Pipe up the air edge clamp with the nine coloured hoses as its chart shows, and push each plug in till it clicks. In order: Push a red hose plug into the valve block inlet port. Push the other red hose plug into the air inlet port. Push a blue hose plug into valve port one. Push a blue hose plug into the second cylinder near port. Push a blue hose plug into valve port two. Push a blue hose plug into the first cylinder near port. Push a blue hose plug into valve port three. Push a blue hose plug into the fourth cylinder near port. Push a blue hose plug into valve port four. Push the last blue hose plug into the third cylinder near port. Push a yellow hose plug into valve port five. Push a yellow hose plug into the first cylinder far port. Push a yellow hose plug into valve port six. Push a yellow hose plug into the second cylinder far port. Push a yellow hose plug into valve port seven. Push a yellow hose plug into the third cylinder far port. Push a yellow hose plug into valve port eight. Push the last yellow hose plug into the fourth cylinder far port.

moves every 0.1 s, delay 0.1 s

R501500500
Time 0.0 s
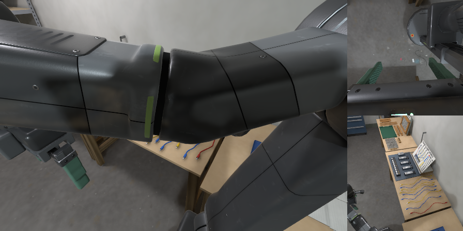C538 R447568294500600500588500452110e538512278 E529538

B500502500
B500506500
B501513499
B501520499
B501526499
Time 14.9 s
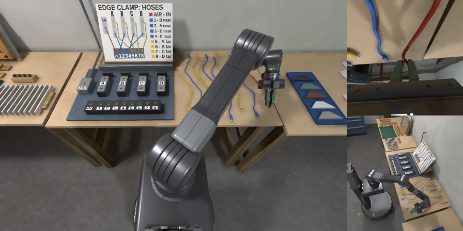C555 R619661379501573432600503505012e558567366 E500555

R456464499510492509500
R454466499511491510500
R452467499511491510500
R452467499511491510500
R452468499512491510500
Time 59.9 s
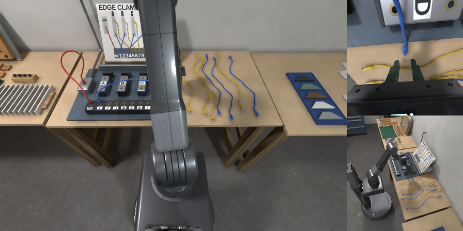C555 R508663409523597500499500600026e488530357 E500555

R494518500500504493500
R494519499500504493500
R495516499500503495500
R497512500
R499507500
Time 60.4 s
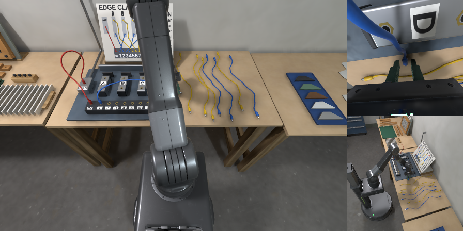C555 R506672409533595498505500600026e483538363 E500555

R500503499
hold
hold
R500499499500500500474
hold
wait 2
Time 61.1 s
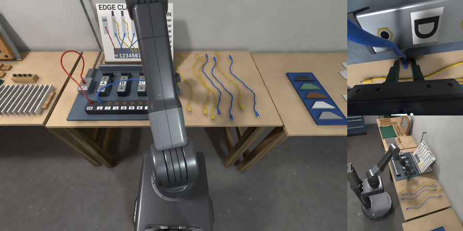C555 R506673409533595498505500600020e482538364 E500555

hold
hold
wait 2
R500498500
R502487499
R502473500500500501500
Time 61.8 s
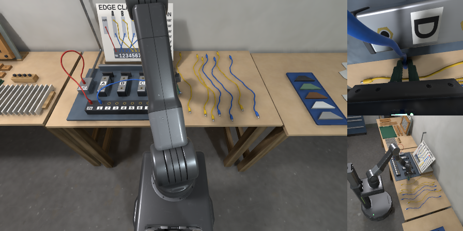C555 R506671409533595498505500600012e483537362 E500555

R497460503499499506500
R491453507498497511500
R486453510497496515500
R483456511497495518500
R481460512497495519500
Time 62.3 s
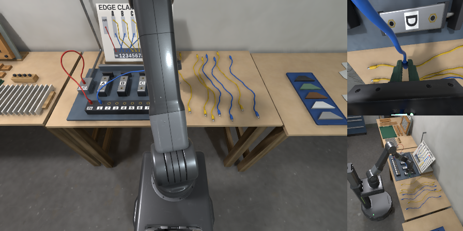C555 R502650413516599497500503600012e489525350 E500555

R480463512497495519500
R477467511497495519500
R474471510497495519500
R471475509497495519500
R468479509497495518500
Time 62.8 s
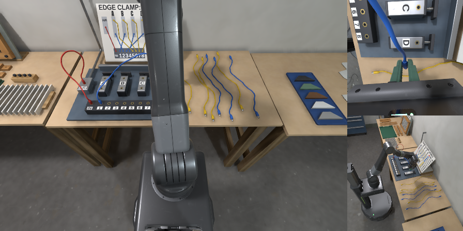C555 R489632419482598492489507599012e493523347 E500555

R464484508497495518500
R460488507497495519500
R457491506497496519500
R454494506497496519500
R452498505497495519500
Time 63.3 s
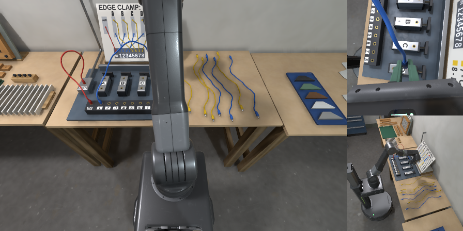C555 R468625424452586484478506597012e491527353 E500555

R450501503497495519500
R449504498497495519500
R449508493497496518500
R452516485497497516500
R458523476498497512500
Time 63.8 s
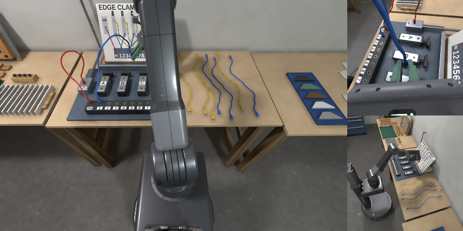C555 R441627423429565474467502594012e486535361 E500555

R467530469499498508500
R476535466499499505500
R485538472
R493536481500500501500
R497530488
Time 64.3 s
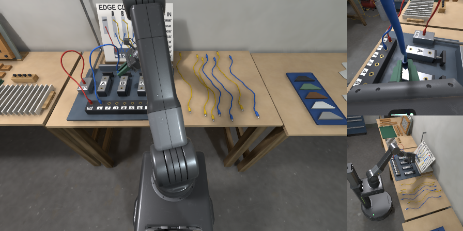C555 R427644409422556471465500594012e480540365 E500555

R500523493500500500500
R501512496
hold
hold
hold
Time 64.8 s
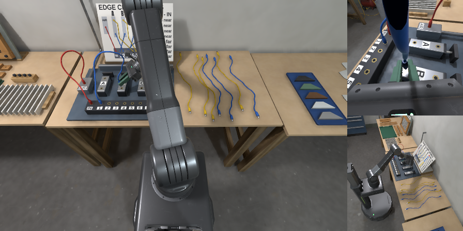C555 R427652406422556471465500594012e479543368 E500555

hold
R500504499
R501508499
R501510499
R501509499
R500505499
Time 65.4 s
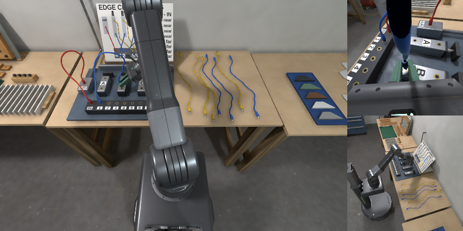C555 R427656406422555471465500593012e478546370 E500555

hold
hold
R500504499
R500507499
R500508499
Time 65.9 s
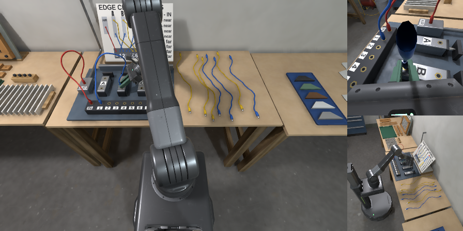C555 R427657406422555471465500593012e478547371 E500555

R500509499
R500510499
R500509499
hold
hold
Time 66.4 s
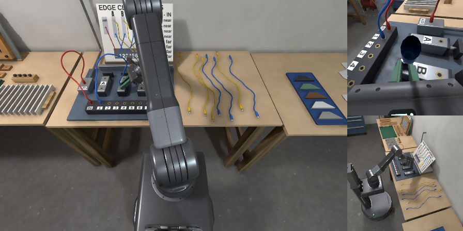C555 R427659407421554470464499593012e478548372 E500555

R500503499
R500499499
R500498499
hold
hold
R501498499500500500515
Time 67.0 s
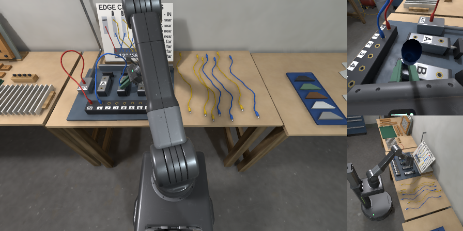C555 R427658406422556471465500593012e478547371 E500555

R501499499500500500514
hold
R501500499
hold
hold
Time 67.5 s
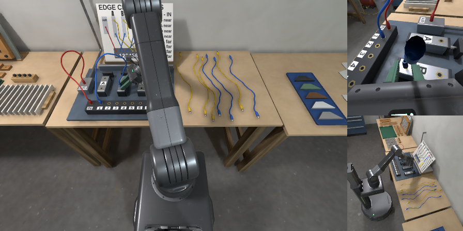C555 R427659406422556471465500593026e478547371 E500555

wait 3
R511491503
R522482508500501500500
R531473511498502498500
R534468513496504494500
R528470516495507490500
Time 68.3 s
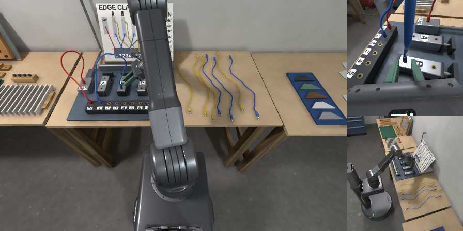C555 R437650410423557471467503594026e485541367 E500555

R519476518493509488500
R511484518492510486500
R507489517491511486500
R505490515492511486500
R507492513492510486500
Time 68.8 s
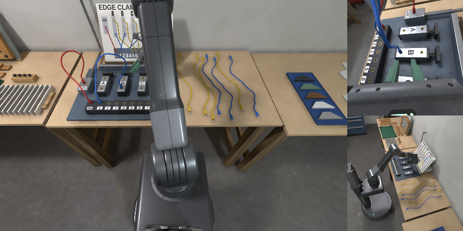C555 R445640421435572475489523597026e485537363 E500555

R511493508492510486500
R517495503491511486500
R523495498492511486500
R528496494492510486500
R532497490492510486500
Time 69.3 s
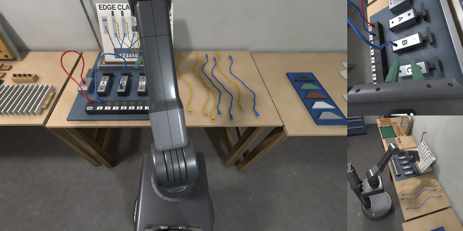C555 R453637422449582475514536592026e485534360 E500555

R536499487491510485500
R540499483491510485500
R543499480492510486500
R545500477492510486500
R547500476491510486500
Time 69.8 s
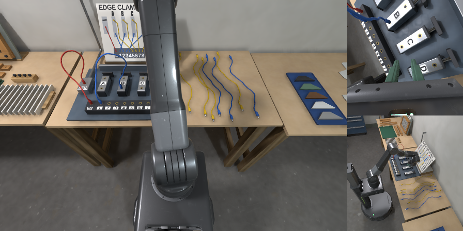C555 R477637413468590469544543579026e490530356 E500555

R548502476491510486500
R548503476492510486500
R547504476492510485500
R547505476491510485500
R547506476491510486500
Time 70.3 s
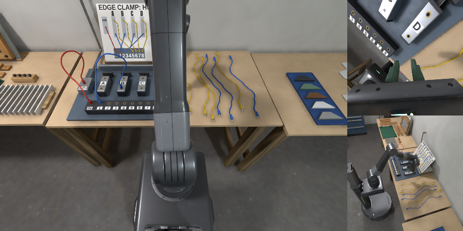C555 R499638402483590461566540563026e497527354 E500555

R548507476491510486500
R548509476491510485500
R547510477491510485500
R546511477492510486500
R546512477492510486500
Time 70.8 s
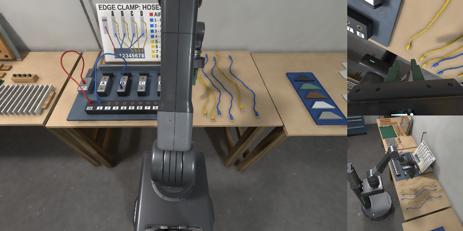C555 R527643389498585447587527540026e506530357 E500555

R547513477491510485500
R547514478491510485500
R546516477491510486500
R544518478492510486500
R536523482493508488500
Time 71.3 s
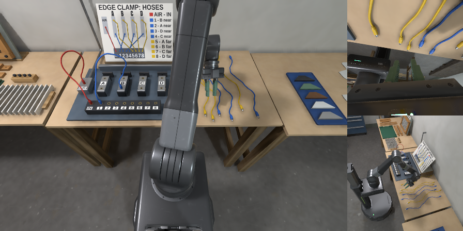C555 R550650379507576435597509521026e518538364 E500555

R526527487495506492500
R514527492497503496500
R504522496
R499513499
hold
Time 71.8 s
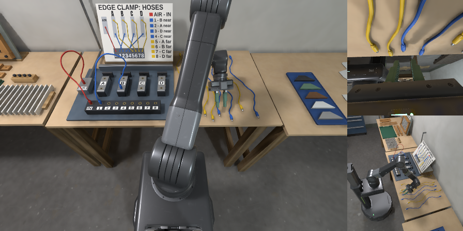C555 R559664374509570429599501513026e524548370 E500555

R499499499501500499500
hold
hold
R499508498500504500500
R499517497500508500500
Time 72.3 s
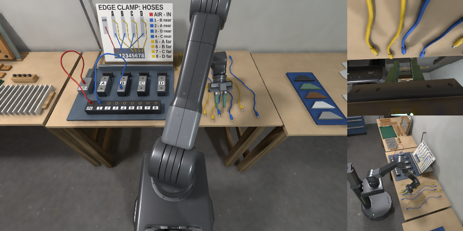C555 R559664374509571430599500513026e524548371 E500555

R500520497500507500500
R500518498500504500500
R499511499500502500500
hold
R499500499
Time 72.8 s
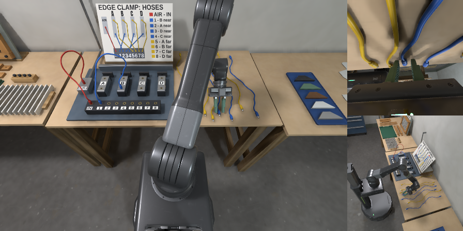C555 R559672373503570429600500504026e527554374 E500555

R499500499501500500474
hold
hold
hold
hold
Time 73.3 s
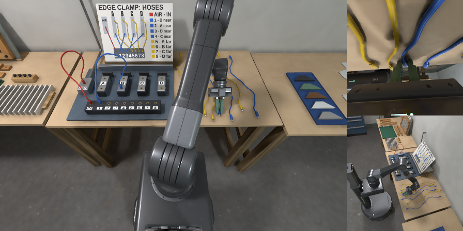C555 R559673373503571429600500504012e527554374 E500555

hold
R499486499
R499470499
R496456499503498502500
R493450499505497504500
R490446500507495505500
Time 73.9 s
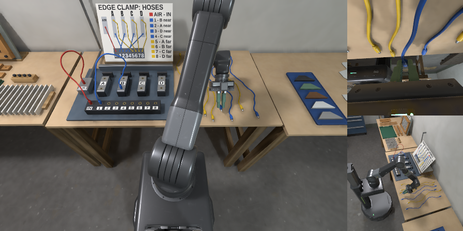C555 R557653373502575434600503507012e524541365 E500555

R489445500507494506500
R488445500508494507500
R489445499508495507500
R489445499509494507500
R488445499509494507500
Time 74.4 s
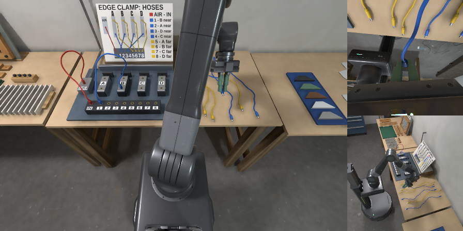C555 R552627374500584445597513519012e516521342 E500555

R487445499509494507500
R488445499509494507500
R486446499510493507500
R484446499511493508500
R480448499512492509500
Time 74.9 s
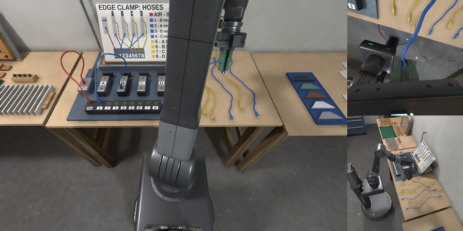C555 R545598374494592461592520534012e509510320 E500555

R477451499512491510500
R472457500513491510500
R468465501514491510500
R463476501514491510500
R460486502514491511500
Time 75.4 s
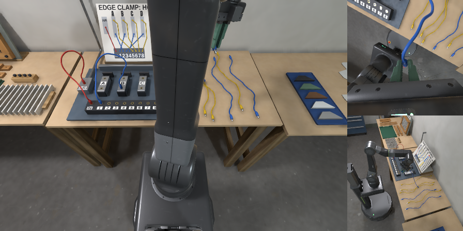C555 R527576375480597485579525556012e502506301 E500555

R456497503514491511500
R454506503514490511500
R451516503513491510500
R450524504513492510500
R450531504512492509500
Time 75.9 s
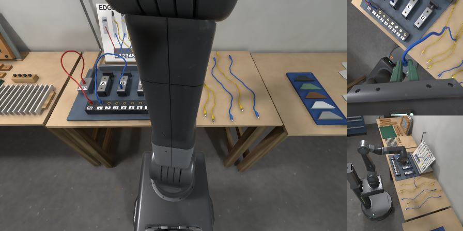C555 R504582376465594501565523573012e499505288 E500555

R452534504512493509500
R453535504511493508500
R454534503510493508500
R454534503510494507500
R454535503510494507500
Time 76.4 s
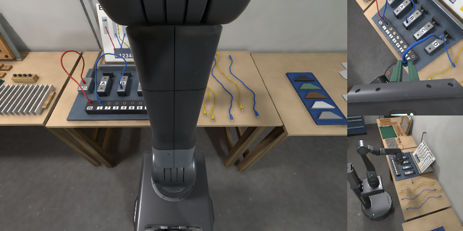C555 R479600378451586513551516585012e499505288 E500555

R454535502509494507500
R454534502509495507500
R453533502508495506500
R453533501507495505500
R453533501507496505500
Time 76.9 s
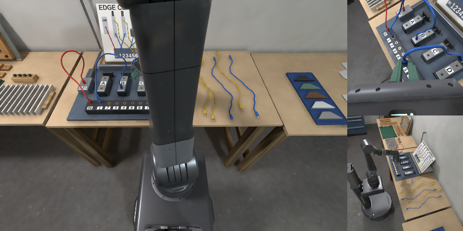C555 R451619379439577521539507592012e496506301 E500555

R453532500506497505500
R453531499505497504500
R453532499504497503500
R454534499504497503500
R457536499503498503500
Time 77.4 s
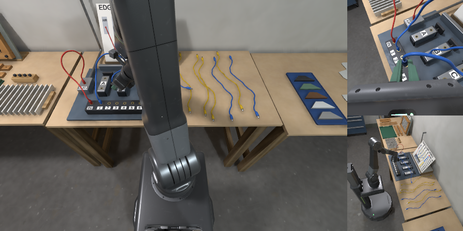C555 R428634379434571523534502594012e484511320 E500555

R467537500502499502500
R478537502502499501500
R489532503
R495525502
R499514500
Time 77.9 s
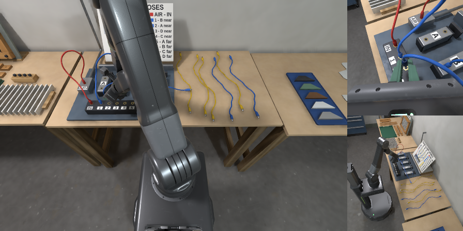C555 R417651380432569524533500594012e473521338 E500555

hold
hold
hold
hold
hold
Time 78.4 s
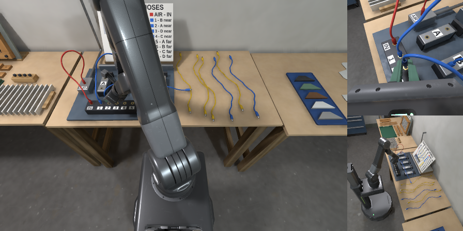C555 R417653380432569524533500594012e472522340 E500555

R502500499
hold
hold
hold
hold
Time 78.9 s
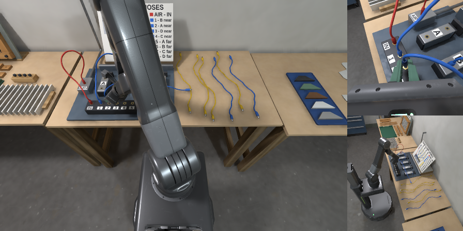C555 R417653380432569524533500594012e472522340 E500555

R501503499
R501507499
R500510499
R501510499
hold
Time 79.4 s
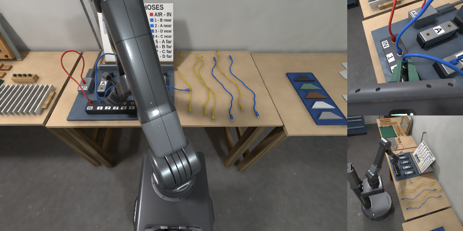C555 R417657380432569524533500594012e471525344 E500555

hold
R501501499
hold
hold
R501504499
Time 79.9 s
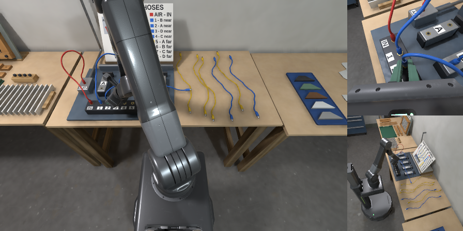C555 R417657380431569524533500594012e471525344 E500555

R501507499
R501508499
R501509499
R501510499
R501508499
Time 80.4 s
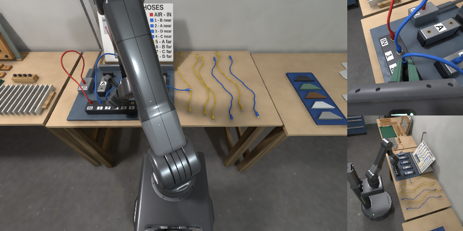C555 R417659380431568524533500594012e470527347 E500555

R501508499
hold
hold
hold
R501503499
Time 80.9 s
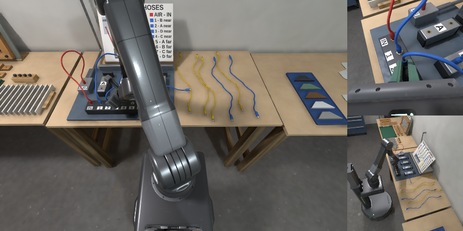C555 R417659380430567525533500594012e470528348 E500555

R501499499
R501498499
hold
hold
hold
R501498499500500500515
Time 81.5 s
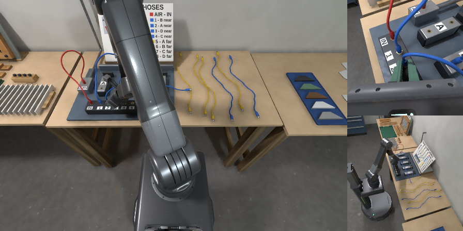C555 R417659380432569524533500594012e470527346 E500555

R501499499500500500514
hold
hold
hold
hold
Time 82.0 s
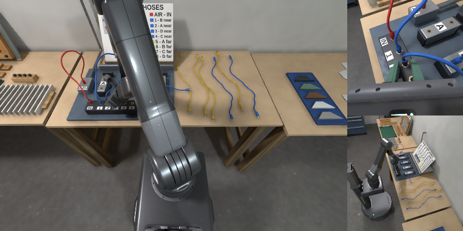C555 R417659380432569524533500594026e470527346 E500555

hold
R510490496
R520480493
R528469490501498498500
R531466489501497494500
R530474492501495490500
R528486496501494486500
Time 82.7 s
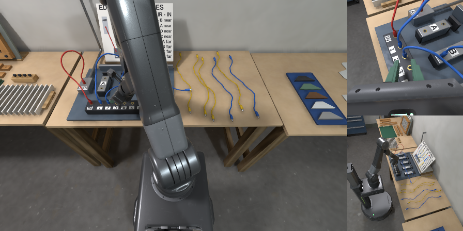C555 R429646376435573523530497595026e480515328 E500555

R527494501501493483500
R526497503501492482500
R525499504502492482500
R525500504502493482500
R525501504502493482500
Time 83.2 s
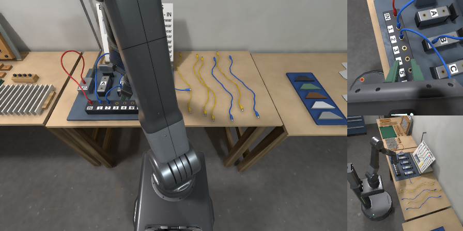C555 R444644377459590516513488598026e481511319 E500555

R525501504502492482500
R525502504502492482500
R525502504502492482500
R525502504502492482500
R525502505502492482500
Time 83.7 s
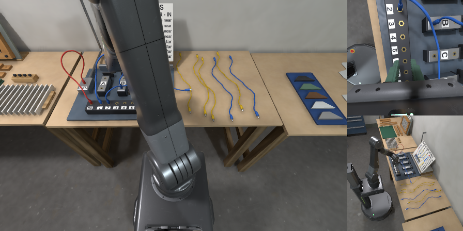C555 R458644379488598515493484598026e480511318 E500555

R524502505502492482500
R524501505502492482500
R524500505502492482500
R525500505502492482500
R525501505502492482500
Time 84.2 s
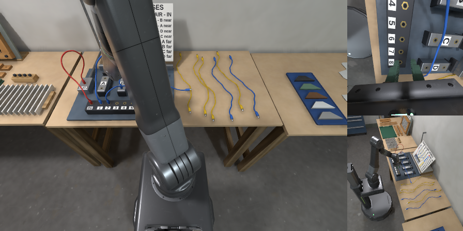C555 R470645382518597519473486595026e477513321 E500555

R524500505502492483500
R524499505502492483500
R524500505502492483500
R522499505502492483500
R520499504502493485500
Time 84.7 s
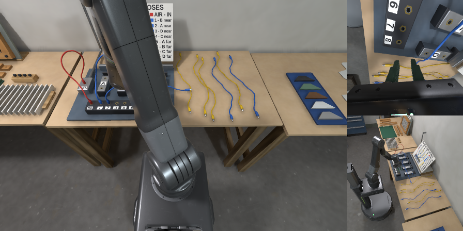C555 R482645385541588525458494590026e473516327 E500555

R517499504501494488500
R513499503501496491500
R508499501501498495500
hold
hold
